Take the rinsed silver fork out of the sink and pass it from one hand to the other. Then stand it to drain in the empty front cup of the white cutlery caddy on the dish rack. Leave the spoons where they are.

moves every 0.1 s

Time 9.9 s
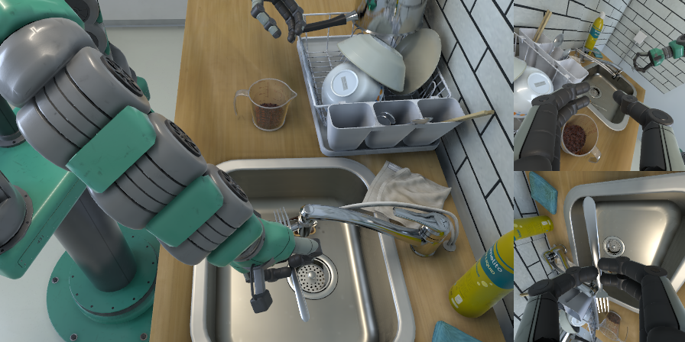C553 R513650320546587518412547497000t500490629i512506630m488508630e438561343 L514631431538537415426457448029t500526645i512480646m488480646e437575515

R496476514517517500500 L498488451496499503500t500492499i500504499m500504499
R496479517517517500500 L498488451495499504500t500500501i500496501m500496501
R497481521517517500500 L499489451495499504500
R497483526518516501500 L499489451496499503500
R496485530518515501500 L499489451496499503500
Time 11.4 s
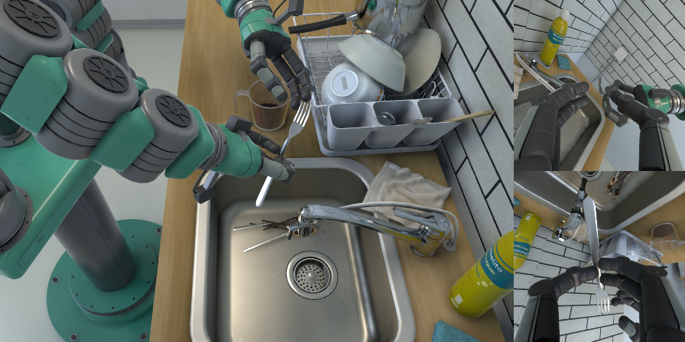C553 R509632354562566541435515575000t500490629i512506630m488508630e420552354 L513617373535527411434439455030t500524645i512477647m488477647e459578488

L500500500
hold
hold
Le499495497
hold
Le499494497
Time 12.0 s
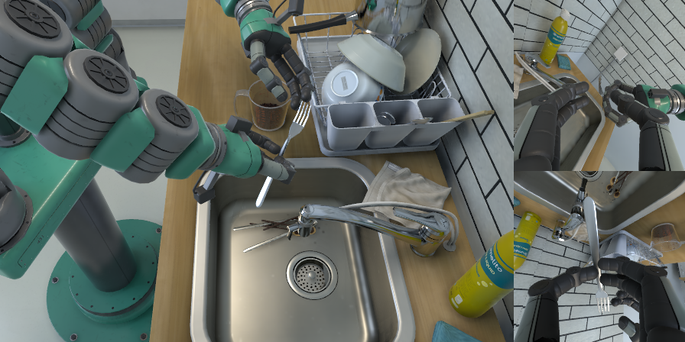C553 R509632354562567541435515575000t500490629i512506630m488508630e420552354 L513617373535528411434439455030t500524645i512477647m488477647e458577487

hold
Le499494497
hold
Le498493496
hold
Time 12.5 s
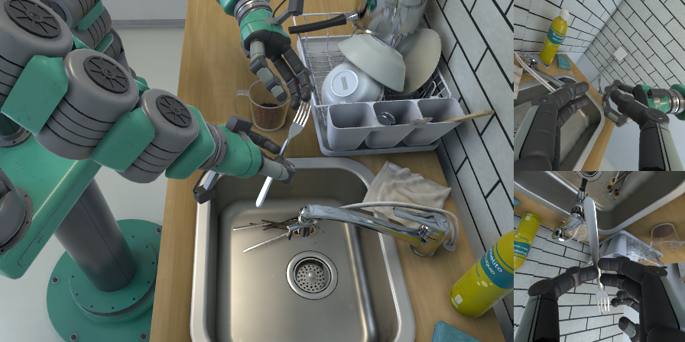C553 R509632354562567541435515575000t500490629i512506630m488508630e420552354 L513617373535527410434439456030t500524645i512477647m488477647e458574485

Le498492495
Le497490493
Le497490493
Le497491493
Le497490491
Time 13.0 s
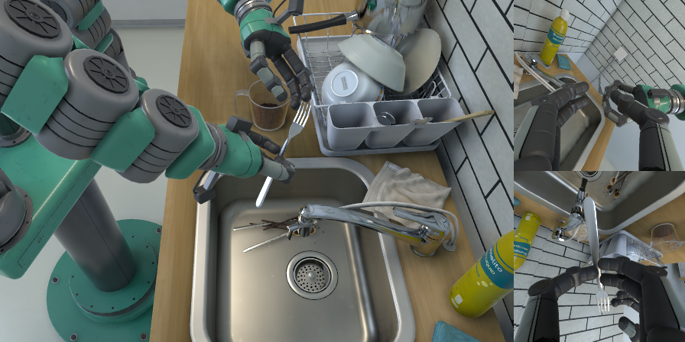C553 R509632354562567541435515575000t500490629i512506630m488508630e420552354 L513617373535528411434439455030t500524645i512477647m488477647e456569482

Le496489489
Le495488487
Le495487486
Le494487484
L501500499t500497500i500504500m500504500e496491486
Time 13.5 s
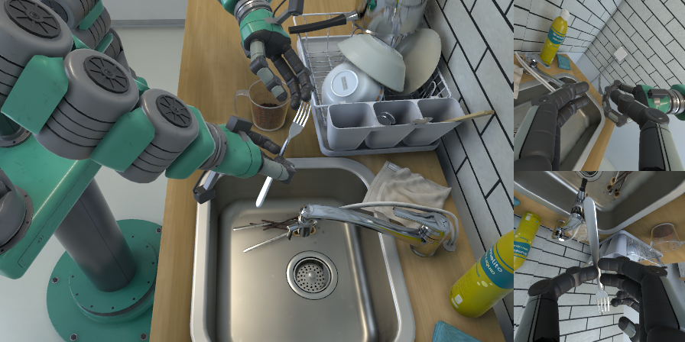C553 R509632354562567541435515575000t500490629i512506630m488508630e420552354 L513617373535528411434439455030t500524645i512477647m488477647e453562474

L503502493498499499500t500495500i500505500m500505500e505504495
L504504487497498498500t500499500i500501500m500501500
L505505486498498499500t500496499i500504499m500504499
L505505487t500497500i500503500m500503500
L505504488500499500500t500496500i500505500m500505500
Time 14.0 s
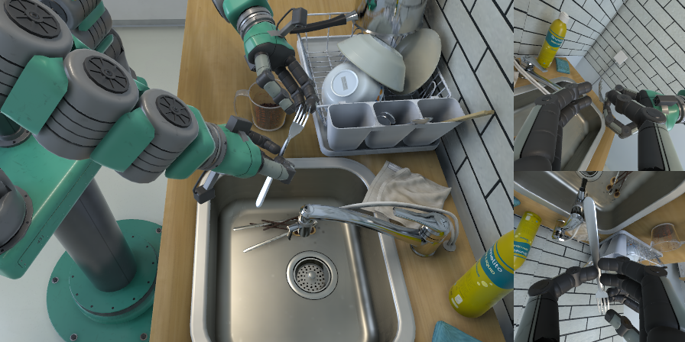C553 R509632354562567541435515575000t500490629i512506630m488508630e420552354 L515619368538524411434439455020t500519645i512482646m488482646e459566473

L504503489t500496500i500504500m500504500
Lt500496500i500505500m500505500
L501500499t500496500i500505500m500505500
Lt500496500i500505500m500505500
Lt500496500i500505500m500505500
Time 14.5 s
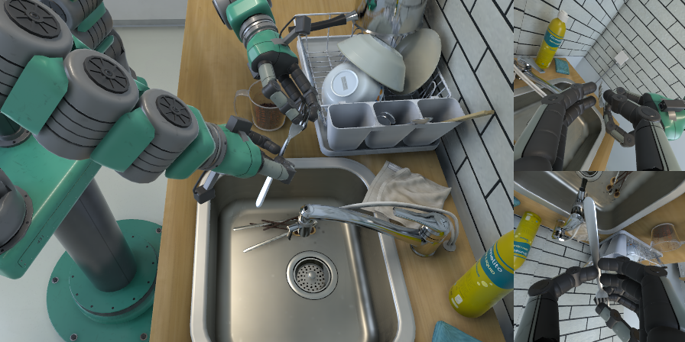C553 R509632354562567541435515575000t500490629i512506630m488508630e420552354 L516620365538524411435439455008t500514645i512489647m488489647e461567470

L500500500t500496500i500505500m500505500
Lt500496500i500505500m500505500
Rt500503499i500497498m500499500 Lt500496500i500505500m500505500
Lt500499499i500501499m500501499
Lt500495497i500505497m500504497
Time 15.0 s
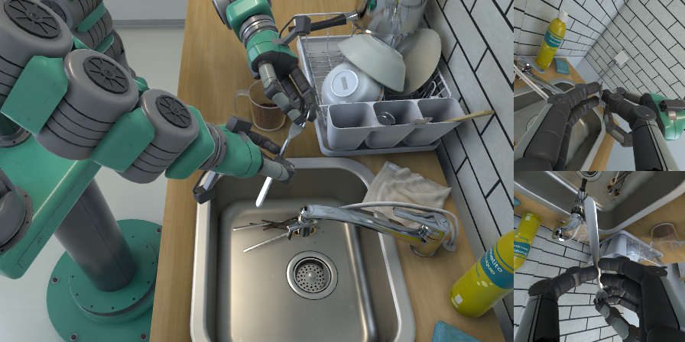C553 R509632353562567541435515575000t500490629i512506630m488508630e420552354 L517620365539524411435439455000t500510646i512493647m488493647e461567470

Lt500490495i500508496m500508496
Rt500502499i500497498 Lt500488495i500510496m500509496
Rt500501500i500499500m500499500
Rt500499500i500501500m500501500 Lm500509496
Rt500498500i500502500 Li500509496
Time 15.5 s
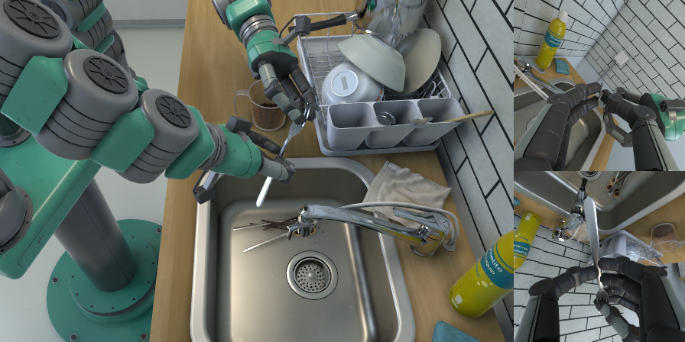C553 R509632354562566541435515575000t500490629i512507631m488508630e420552354 L517620365539524411435439455000t500509645i512494646m488494646e461567470

Rt500497500i500503500m500503500
Rt500497500i500503500m500503500
Rt500494500i500508500m500507500
Rt500494500i500509500m500507500
Ri500507500
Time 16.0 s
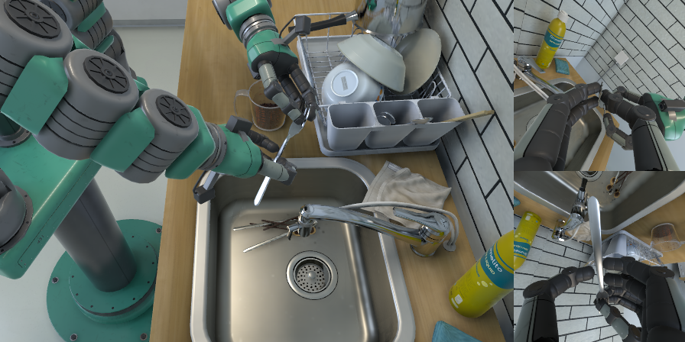C553 R509632354562567541435515575013t500484629i512514631m488514630e420552354 L516620365539524411435439455000t500509645i512494646m488494646e461567470

hold
Rm500502500
hold
R498499499t500497500i500502500m500503500
R494494496t500492501i500508500m500508500
R488489491499501500500t500487501i500513500m500513500
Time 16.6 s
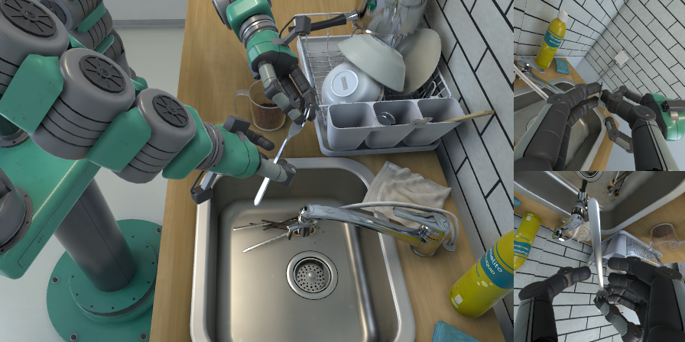C553 R508631353562567541435515575024t500479629i512520631m488520630e419551354 L516620365539524411435439455000t500509645i512494646m488494646e461567470

R483488482498502500500t500485505i500516505m500516505
R481490473498503500500t500489504 L501499502501499500500
R482497466497503500500 L506496509504497500500
R484502464496503500500m500502501e494499489 L511493517508494500500
R487504469496503500500i500501500 L515492521511492501500
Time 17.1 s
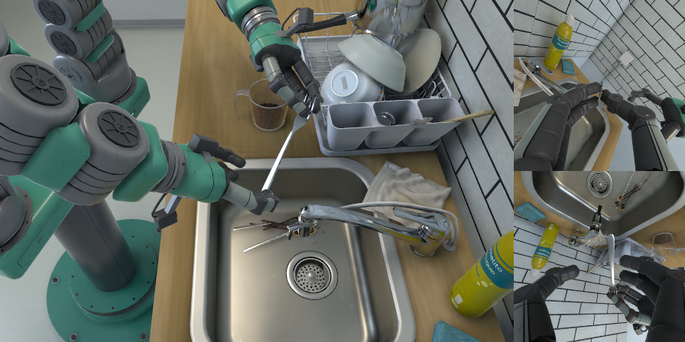C553 R498628337565568534439519577054t500464634i512535636m488535635e412549350 L519618369542530414437442449000t500509645i512494646m488494646e458565472

R490503476497502500500 L516490522512491501500
R492503480498502501500 L515489522512491500500e470463471
R494503483498502501500 L516490523512491500500e470467464
R495502487 L519492524512491500500e474474460
R496501489499501500500 L521494525513490501500e479481459
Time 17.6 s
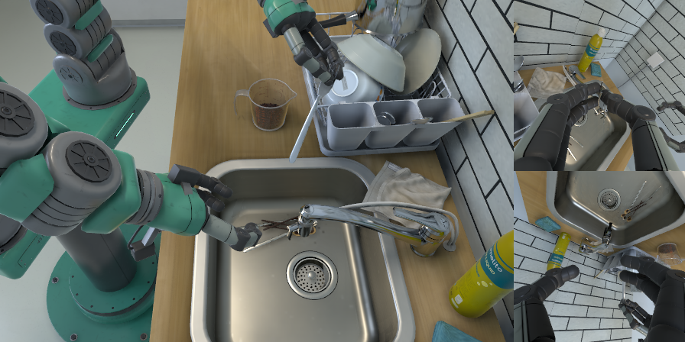C553 R494629327565570529442522578054t500464634i512536636m488535635e410549345 L529614382555548431447456427000t500509645i512494646m488494646e443548456

R498501493499501500500 L524496527514490501500e485487458
L531496532516488501500e493492458
R500500500 L534498533516488502500
L537499533516488501500
L535502531515489501500
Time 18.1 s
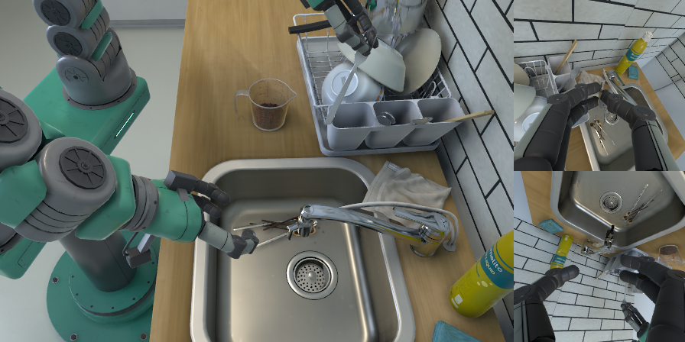C553 R493630325566570528443522579054t500464634i512536636m488535635e410549345 L546613400564566461466479408000t500509645i512494646m488494646e442545432

L534502529514490501500
L528504524511492501500
L520503517508495500500
L511501510504497500500
hold
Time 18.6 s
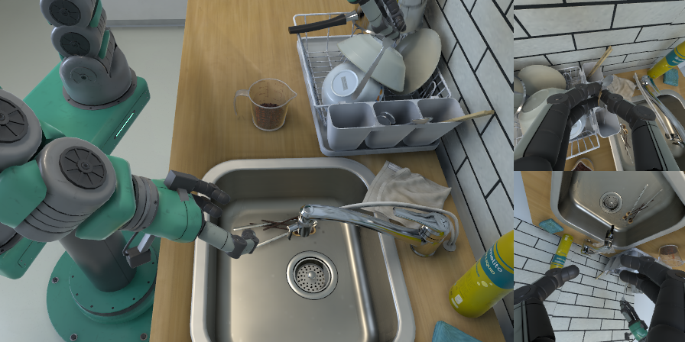C553 R493630325566570528443522579054t500464634i512536636m488535635e410549345 L559614412566573482478496403000t500509645i512494646m488494646e450552422

hold
L500500500
L500501500
L500508499501500498500
L500518499502500496500
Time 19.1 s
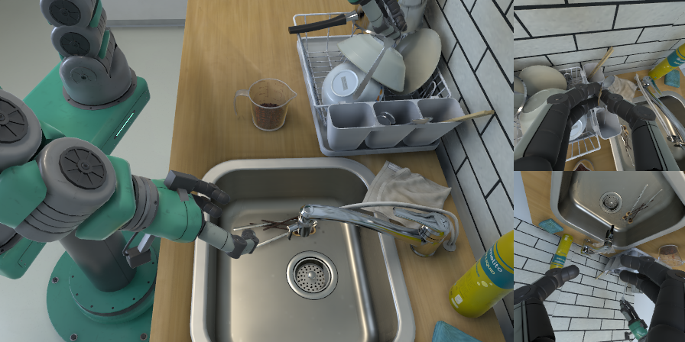C553 R493630325566570528442522579054t500464634i512536636m488535635e410549345 L559616412568572483478497403000t500509645i512494646m488494646e450552421

L499527499502500497500
L497532499
L495537499501500499500
L495540498
L495540499
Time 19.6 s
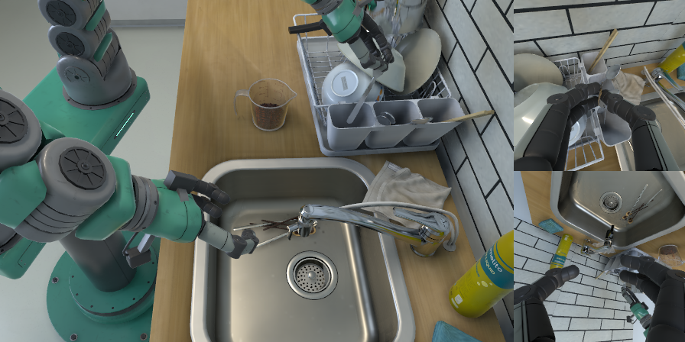C553 R493630325566570528442522579054t500464634i512536636m488535635e410549345 L558634411570570484477500403000t500509645i512494646m488494646e453556423

L496535499
L497526500
L498516499
L498512499
L498511500
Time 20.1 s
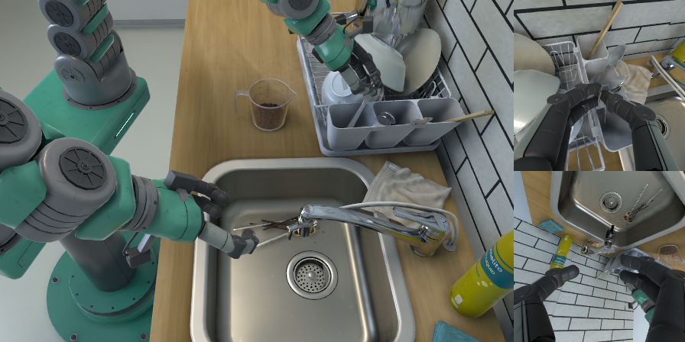C553 R493630325566570528442522579054t500464634i512536636m488535635e410549345 L556647411570570484477500403000t500509645i512494646m488494646e458559428

L499510500500499500500
L499511500
L498508500
hold
hold
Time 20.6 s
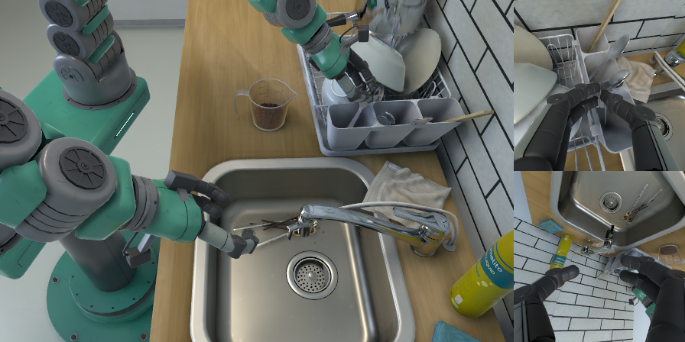C553 R493630325566570528442522579054t500464634i512536636m488535635e410549345 L555651411570570484478500402000t500508645i512494646m488494646e460560430

Lt500491495m500507497
Lt500496498i500504498m500503499
Lt500501500i500499500m500499500
Lt500501500
Lt500502500i500498500m500498500
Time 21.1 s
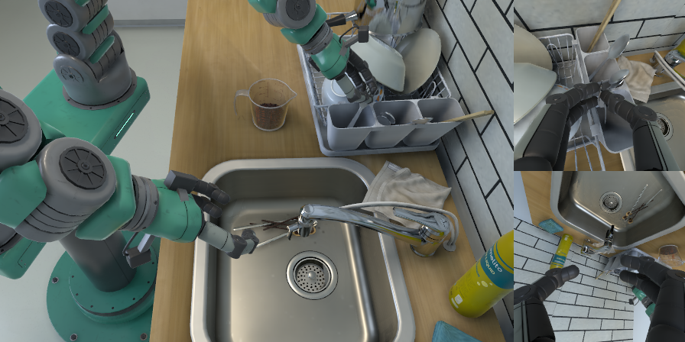C553 R493630325566570528442522579054t500464634i512536636m488535635e410549345 L555651411570570484478500402001t500510645i512492647m488493646e460560430

Lt500502500i500498500m500498500
Lt500505500i500495500m500495500
Lt500510501i500489500m500489500
hold
Lm500492500
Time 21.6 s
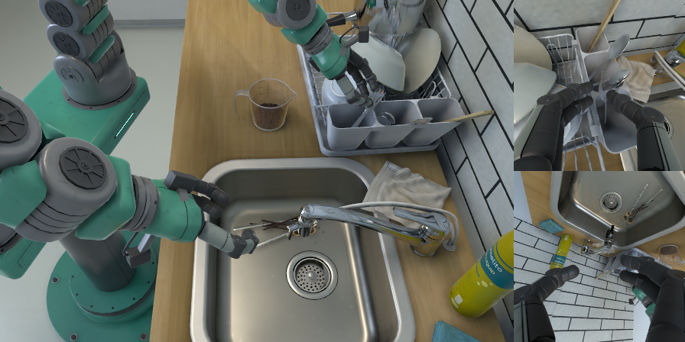C553 R493630325566570528442522579054t500464634i512536636m488535635e410549345 L555651411570570484478500402020t500520646i512482647m488483646e461560430

hold
hold
Lt500501500i500498500
L496495501t500507500i500493500m500493500
L491489502t500512500i500488500m500488500
L488485502t500516500i500484500m500484500
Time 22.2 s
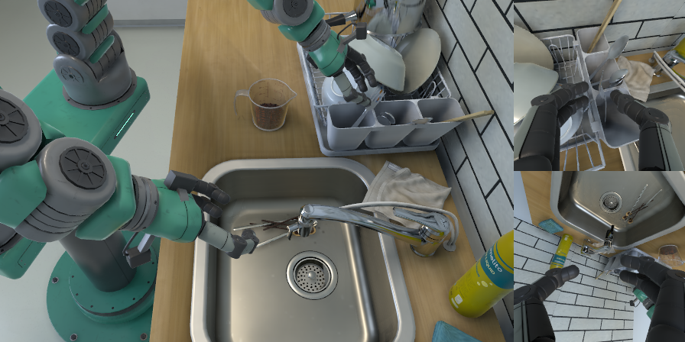C553 R493630325566570528442522579054t500464634i512536636m488535635e410549345 L554649411570570485478500402035t500527646i512475647m488475646e458559429

L486484502t500515500i500485500m500485500
L484481503
L481478505m500494500
L476471506
L471466507
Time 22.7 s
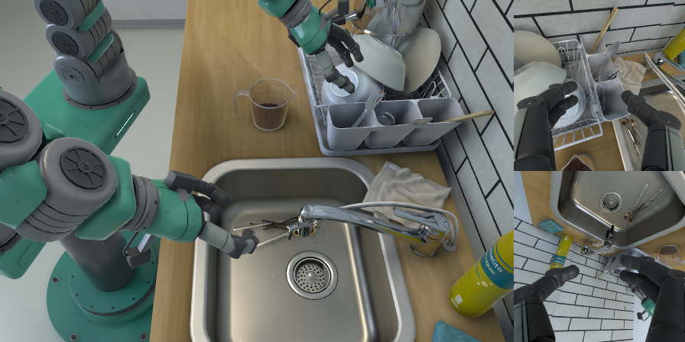C553 R493630325566570528442522579054t500464634i512536636m488535635e410549345 L543637413570569484478500402064t500541646i512460647m488460647e442553427

L474470507
L480477505
L489489502
L497496501
hold
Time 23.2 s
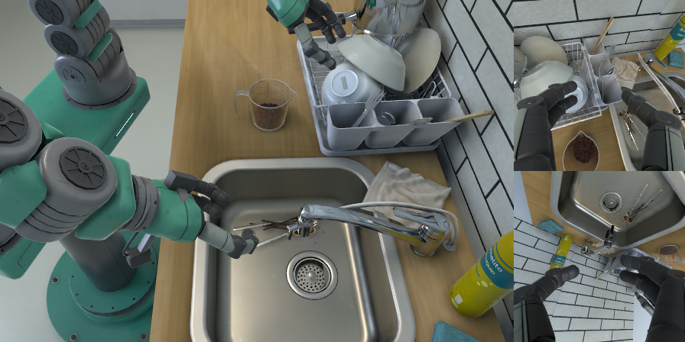C553 R493630325566570528442522579054t500464634i512536636m488535635e410549345 L534627415570570484478500402064t500541646i512460647m488460647e429551425

hold
hold
hold
hold
hold
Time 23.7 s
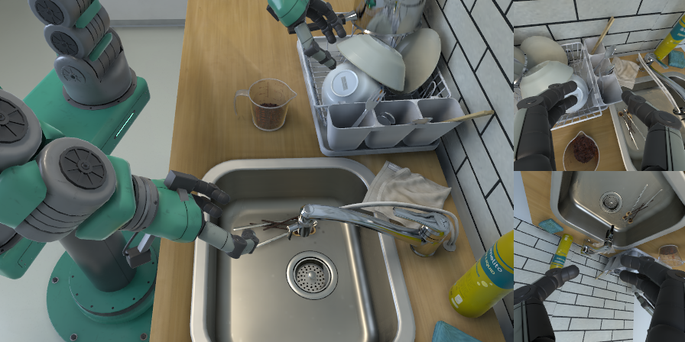C553 R493630325566570528442522579054t500464634i512536636m488535635e410549345 L535627415570570484478500402064t500541646i512460647m488460647e429551425

hold
hold
hold
hold
hold
